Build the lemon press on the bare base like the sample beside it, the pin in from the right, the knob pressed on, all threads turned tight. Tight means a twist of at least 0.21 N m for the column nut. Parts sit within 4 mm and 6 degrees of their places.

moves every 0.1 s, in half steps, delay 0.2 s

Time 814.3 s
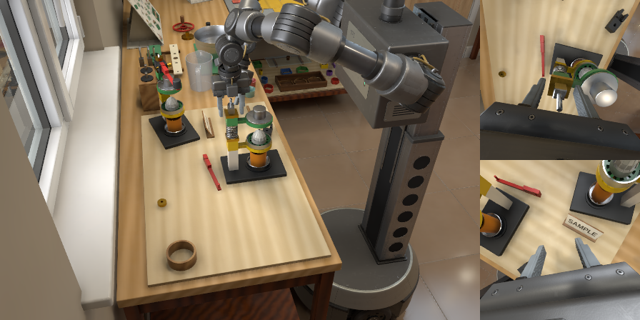C539 R489724611470591471419492558058e515636690 L490697553500600500598500519055e531610508

R615566471538458476500e449510355 L508446428504486509500
R598568475530464476500e463528375 L510476394508476512500
R577564477523472481500 L510508373511470515500
R550552487515482487500 L510536367512466517500
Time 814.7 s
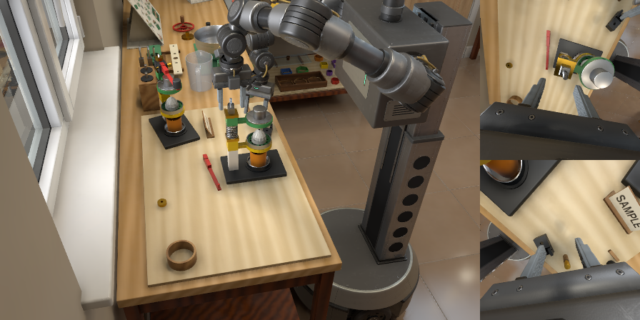C539 R512736606491599491405494530058e504635664 L490686544496600501597504525055e535603501

R528534494508490492500 L510542373514464520500
R511518498 L509546379518464520500e558546355
R504506501 L511550379520462519500
L510554375522460519500
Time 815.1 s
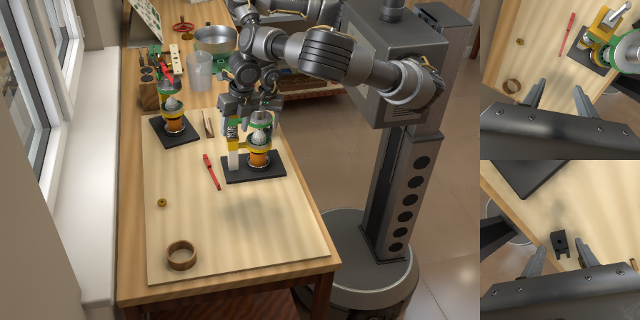C539 R521745603500600500402500518058e500642649 L492693517482598508587512548055e543607471

L510556373523460517500
L510556377523462517500
L509556381525464516500e600578404
L509556381525468516500
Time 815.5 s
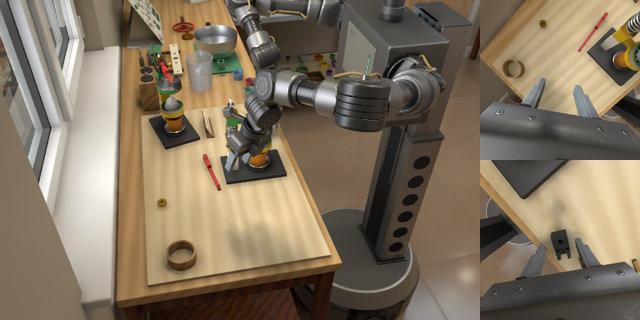C539 R522746603500600500402500518058e500643649 L494704492466593516569513571055e558621443

L511554379524470514500
L510550383520474511500
L509542399517480508500
L506526428511488507500
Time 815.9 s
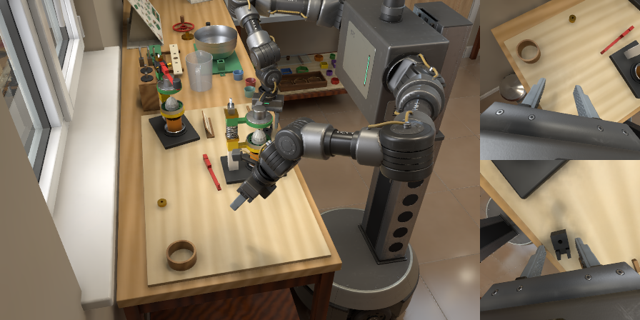C539 R522746603500600500402500518058e500643649 L496716465452585523549504587055e583640424

L504514454507494504500
L501504478
L500500492500498500500
L500498500
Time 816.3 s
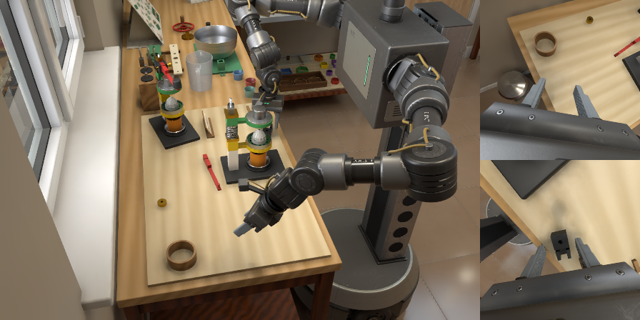C539 R522746603500600500402500518058e500643649 L497720454448582525543500590055e590645421

hold
hold
R500522500500498500494
R500544500
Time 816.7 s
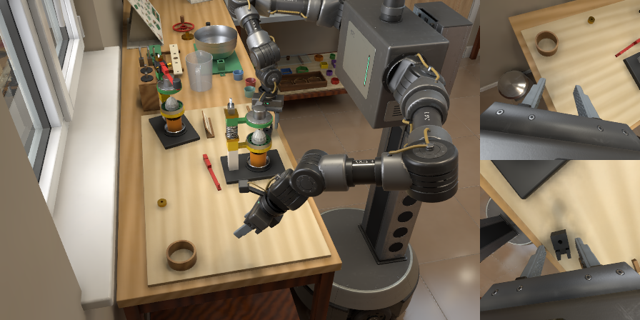C539 R522746603500600500402500518058e500643649 L497720454448582524543500590055e591645421

R500548502
R498536502
R500520500
R502508500500500502500
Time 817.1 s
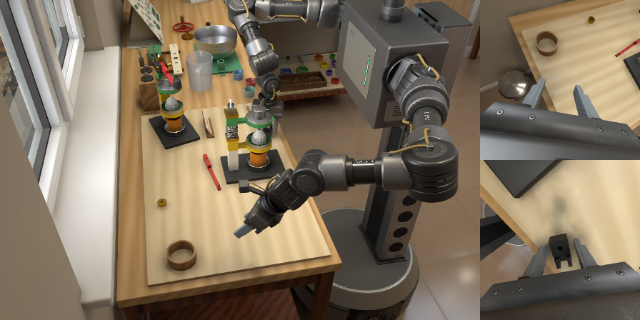C539 R521753603500600500402500518052e499649648 L497720454448582524543500590055e591645421

hold
hold
hold
hold
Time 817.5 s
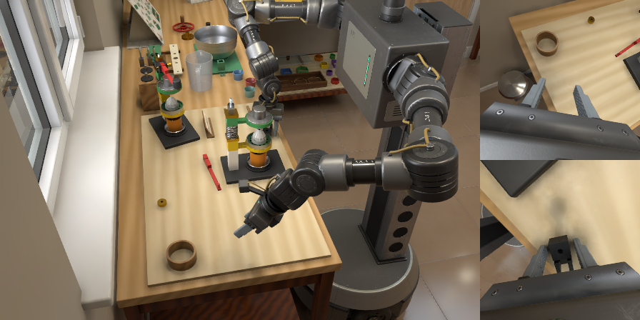C539 R522755603500600500402500518052e499651648 L497720454448582524543500590055e591645421

hold
R500500500500500500474
hold
hold
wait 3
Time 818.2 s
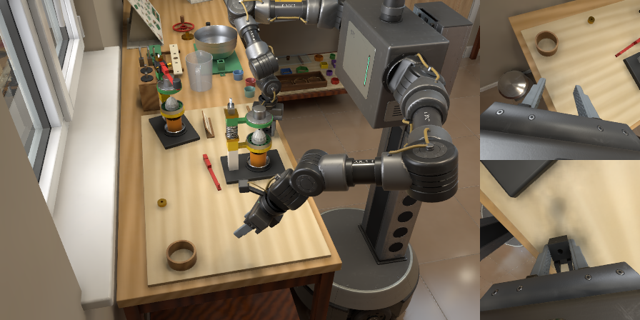C539 R522755603500600500402500518034e499651648 L497720454448582524543500590055e591645421

R498484498500502500500
R497454495500506500490
R492418488500514500500e507426495
R485390474500526500500e512398492 Le500494500
R476376460500538500500e518390486
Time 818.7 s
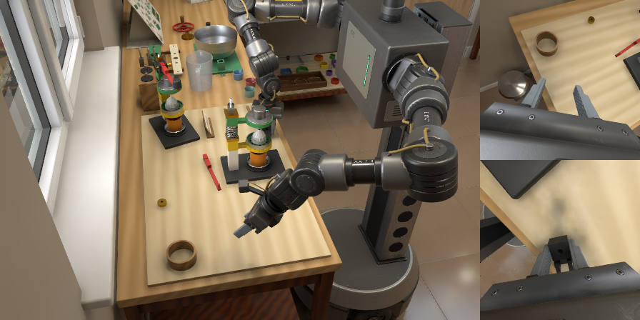C539 R521749602500600500402500520034e499644648 L497720454448582524543500590055e591645421

R468368450500546500500e524390483
R465374445500552498500e529400480
R463376438500554498500
R458380433500556500500
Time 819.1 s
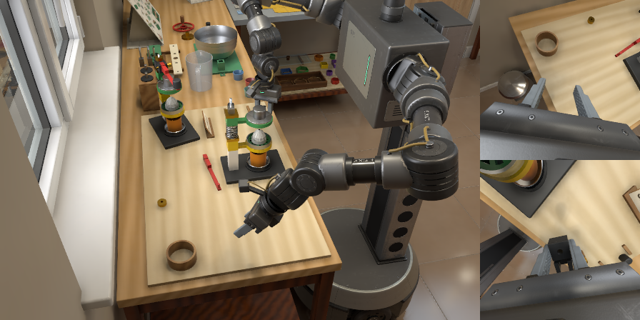C539 R517728596499600500409499542033e502627646 L497720454448582524543500590055e591644421

R457386429500558500500
R454388424500558500500
R451392419500556500500e535442434
R447400416500552500500e547436420
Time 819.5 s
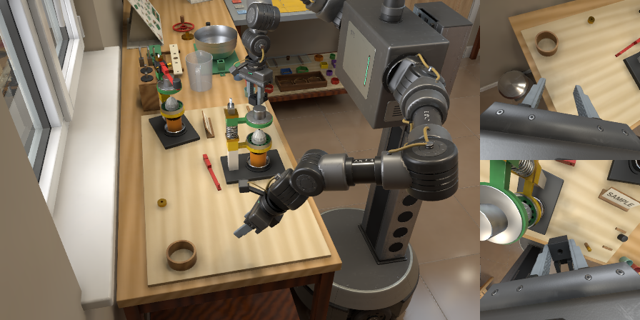C539 R508701581500600500436500577033e510608637 L497720454448582524543500590055e591644421

R444406411500550502500e550446407
R447422416500542502500e545468402
R453450426500530502500e540484406
R462478442500520502500e530496423
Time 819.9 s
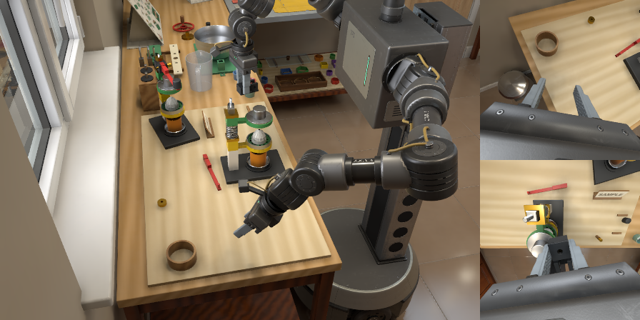C539 R497681563500600500468500595033e519598619 L497720454448582524543500590055e591644421

R474504463500512502500e513508450
R486516482500508500500
R493520494
R498514500
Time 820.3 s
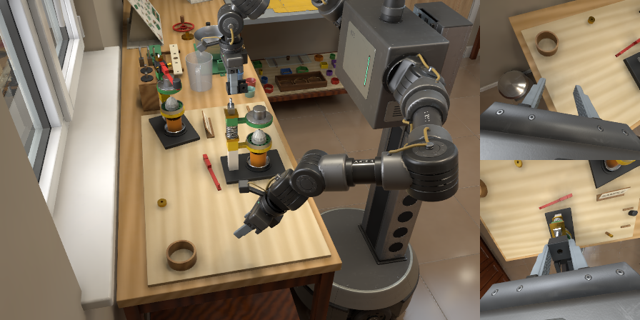C539 R491677553500600500480500598033e523598609 L497720454448582524543500590055e591644421

hold
hold
hold
hold
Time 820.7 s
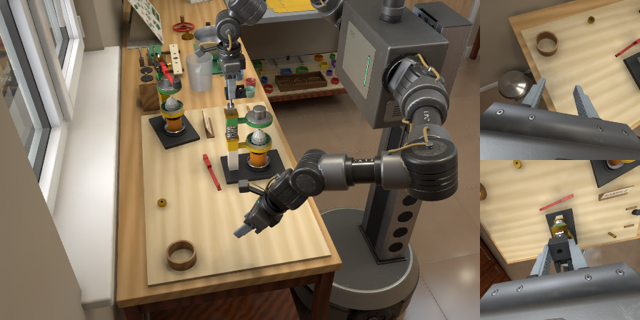C539 R490680552500600500481500598033e522600607 L497720454448582524543500590055e591644421

hold
R499498504
hold
hold
hold
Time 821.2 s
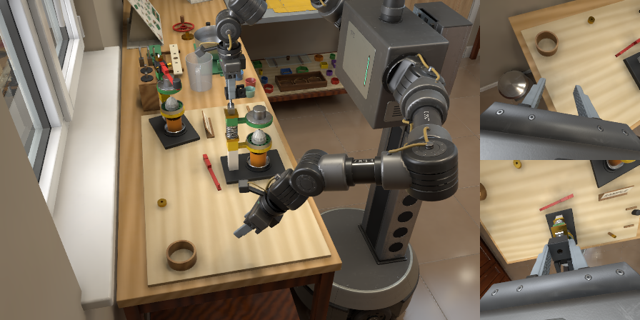C539 R490680553500600500481500598033e522600607 L497720454448582524543500590055e591644421

R500516500
R498534500502500502500
R498542502
R500538502
R502530500
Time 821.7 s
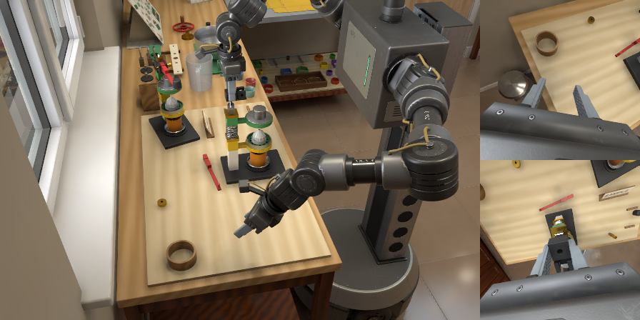C539 R490683553500600501481499598033e521602607 L497720454448582524543500590055e591644421

R502524500
R502522500
R500524500
R500524500
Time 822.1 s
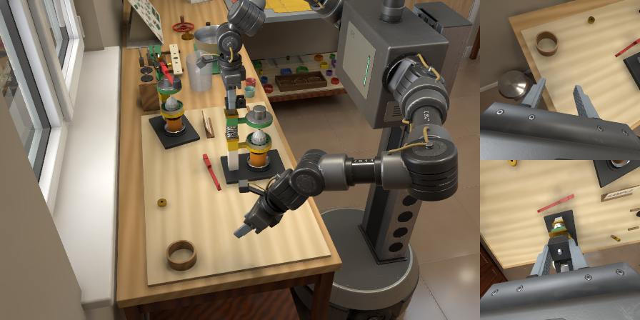C539 R490689553499600501481499598033e518605608 L497720454448582524543500590055e591644421

R500518500
R500510502
hold
hold
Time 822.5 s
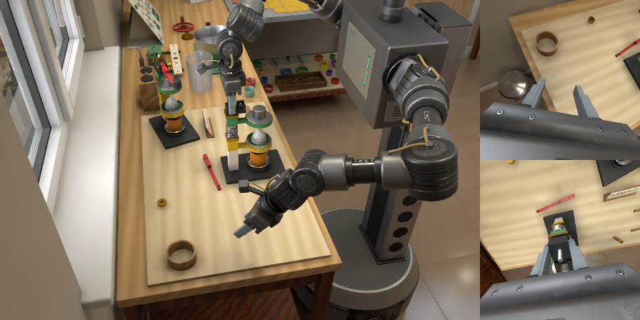C539 R490694553499600501481499598033e517608608 L497720454448582524543500590055e591644421

hold
R500502500500500498516 L477498521502498502500
L453496545
R500500500 L426502571501496504500
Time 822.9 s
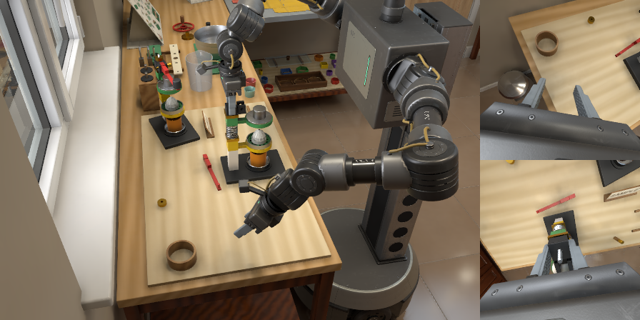C539 R490694553499600501481499598033e516608608 L497720454448582524543500590055e591644421

R500496502 L410512588501492504500
R500474502 L403524595503490507500
R499452506 L400528598502490509500e388516561
R494432527500500502500 L403534595502490509500e390522569
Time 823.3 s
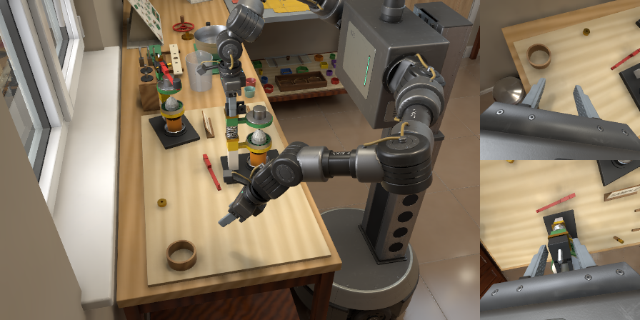C539 R490694553500600501481499598049e517608608 L485721466445580523540500592055e576644426

R488434555499500504500 L403536593502488509500e399526575
R478460589499500506500 L401544594504488511500e401540582
R470496614498500508500 L399546594502490511500
R466524623498502508500 L400552588502490509500
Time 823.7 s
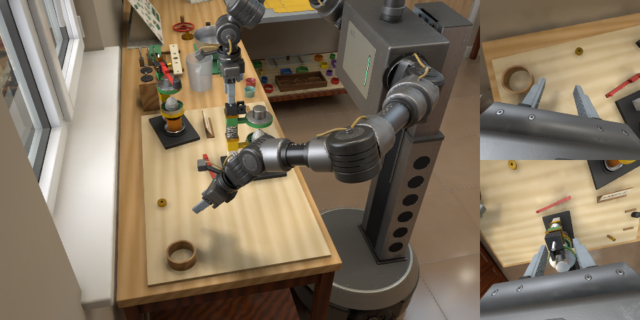C539 R489683557498600501481499598049e519601613 L465728485440577521533500594055e554648439

R466538623498502510500e482510617 L403560583502490509500
R467542618498502510500e487514610 L415558567503492507500
R470544614498502510500e492518607 L431552552503494507500
R472548615498500510500 L454538533
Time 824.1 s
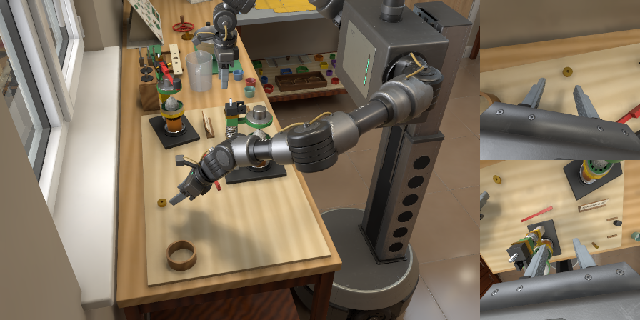C539 R482686581492600499482500598049e515600636 L445738503434573518527500596055e537658459

R470550612498500508500 L474526517
R472548604499502506500 L487512503500498502500
R475540591499502506500
R483526568e500534562
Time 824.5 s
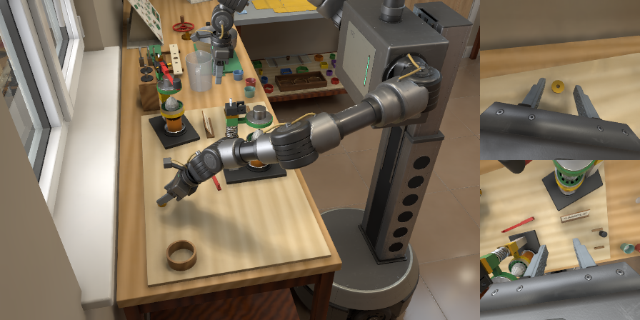C539 R476695604486599497483500598049e514605657 L434746511432571517524500597055e530667472

R490514545e500528543
R495506521502500502500
hold
R500500500
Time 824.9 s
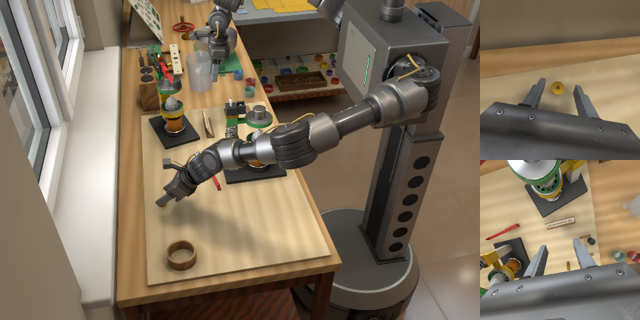C539 R472701619483599496483501599049e514611670 L434747511431571517524500597055e530668473

hold
hold
L496514501500500500493
L489526502
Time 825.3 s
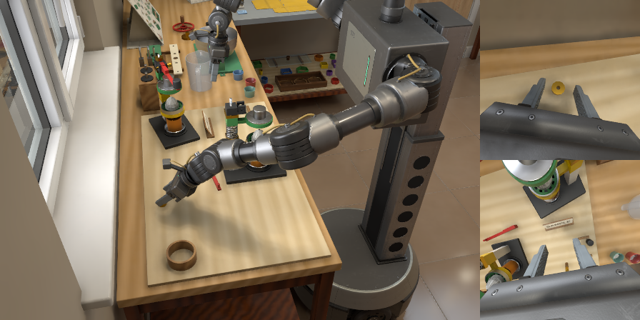C539 R472702620483598497483500599049e514612671 L434747511431571517524500597055e530668473

L489532502
L489522502
L496514501
hold
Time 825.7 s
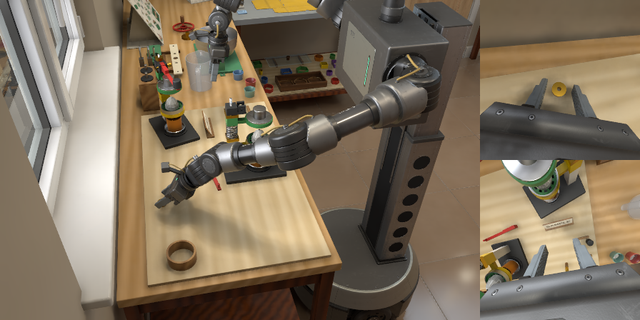C539 R472702620483598497483500599049e514612671 L432751511431571517524500597048e529671476

hold
hold
hold
L500500500500500500475
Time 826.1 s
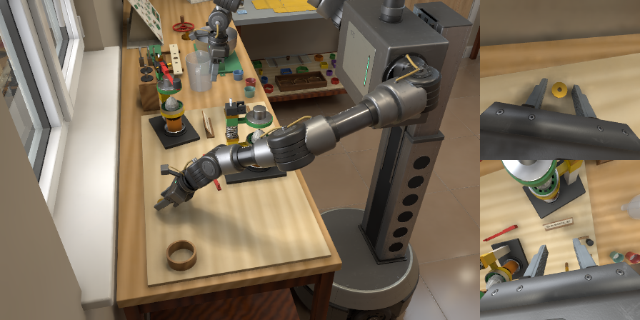C539 R472702620483598497483500599049e514612671 L431753512431571517524500597048e529673477

hold
hold
hold
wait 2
L502486502
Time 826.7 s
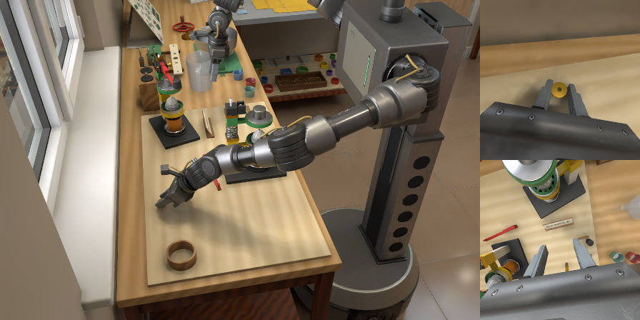C539 R472702620483598497483500599049e514612671 L431753512431571517524500597029e529673477

L507462506500502500492
L519430515500504500500
L539408527500506500500
L554394541500510500500
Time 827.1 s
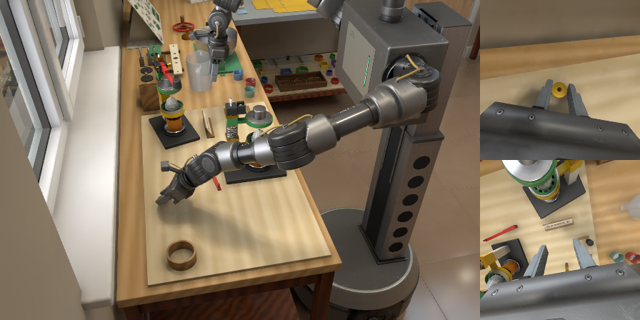C539 R471702620483598497483500599049e514612671 L432749512431571517524500597029e529671475

L562392545500512500500e515414460
L563392547500514498500
L567392550500514498500
L568394552500516498500
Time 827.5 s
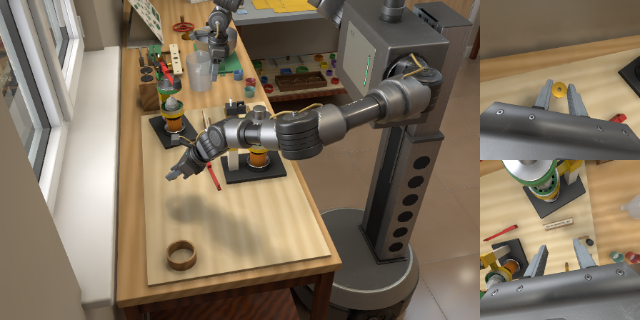C539 R472701620483598497483500599049e514612671 L443728520432570522531500595029e532656467

L570394553500516500500
L572396553500516500500
L574396554500516498500e519422498
L575398556500516498500e520418504
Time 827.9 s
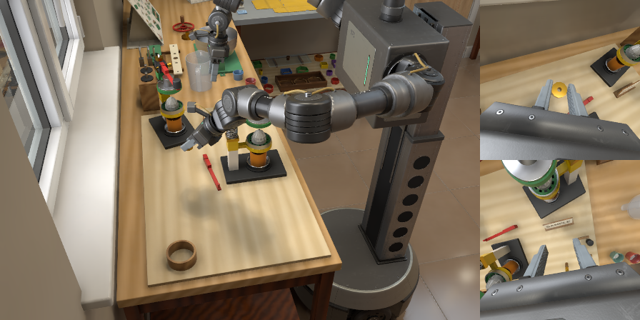C539 R472702620483598497483500599049e514611671 L457707530435571528540500592029e536641462

L577400559500516500500e521420509
L577408559500514500500e519426515
L579414559500514500500
L574432554500512500500
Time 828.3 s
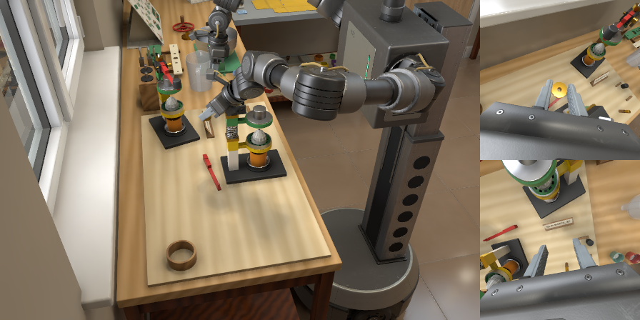C539 R472702620483598497483500599049e514611671 L472687541438571535550500587029e540625462

L563454547500508500500
L545480535
L530502523500504500500
L516516512
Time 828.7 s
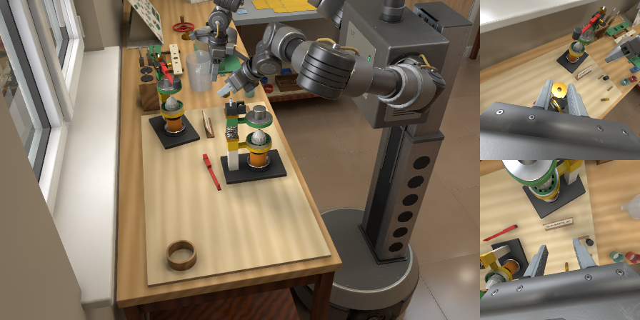C539 R472701620483598497483500599049e514612671 L485675551441570539555500583029e543614465

L505518503
L502512500
hold
hold
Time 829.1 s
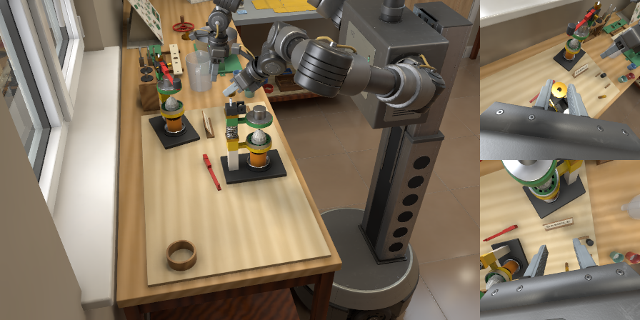C539 R472702620483598497483500599049e514612671 L488678553441570540557500582029e542613467

L500500500
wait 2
L500502500500500498500
L500506502
L500510502
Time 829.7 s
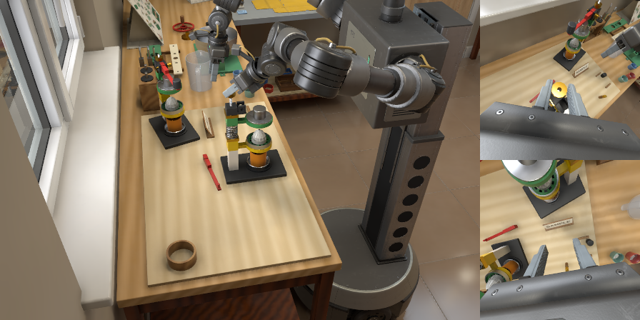C539 R472702620483598497483500599049e514612671 L488678553441570540557500582029e541614467

L500516500
L500522500
L502524500
L502522500
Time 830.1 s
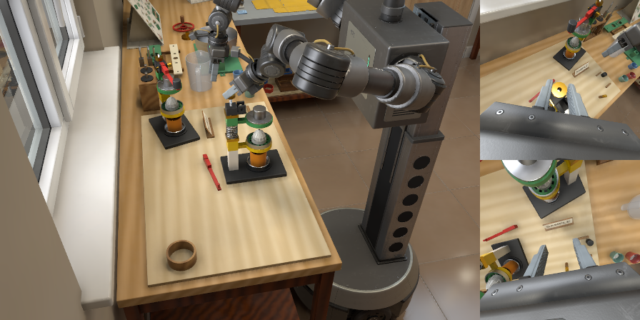C539 R472702620483598497483500599049e514612671 L488680554442571540557500582029e541615467

L502518500
L500510500
hold
hold
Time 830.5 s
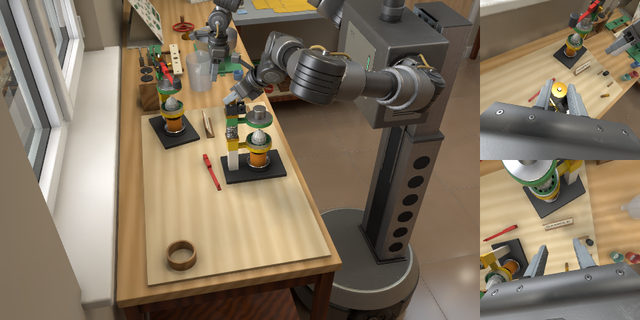C539 R472702620483598497483500599049e514612671 L488685554442571540557500582029e539618467

R507484477502482498495 L500502500500500498515
R513468452507462497500 Le502494502
R518456428511442498500
R520452420513428497500 L502494498
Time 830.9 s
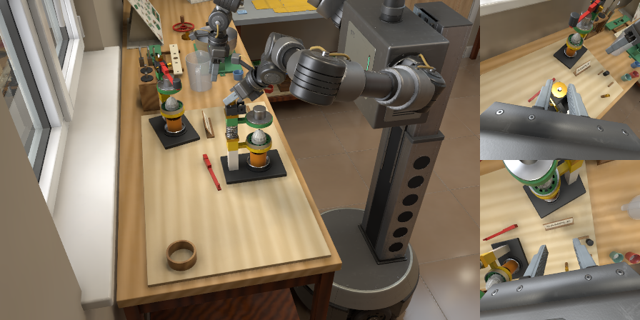C539 R472701619483599497480500598049e514611670 L488685554442571540557500582029e539619467

R523454419513418497500 L510472492
R522456423511418496500 L519450480
R521460427511416496500 L534448442498498500500
R520462429511416496500e519464426 L545462402498496498500
